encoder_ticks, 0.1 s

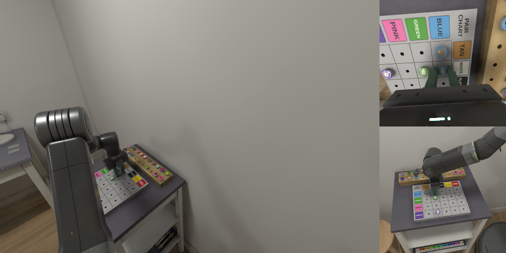R joints 21 55 66 0 59 -22, 602 -279 34, 0 0 -100, 1 -100 0, 25. Torso joints 397. Camera -107 -69 685, 58 -65 -49, -75 -67 0
2288,2670,2803,2049,2719,1802,25,397

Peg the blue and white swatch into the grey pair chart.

2288,2671,2802,2049,2720,1801,35,397
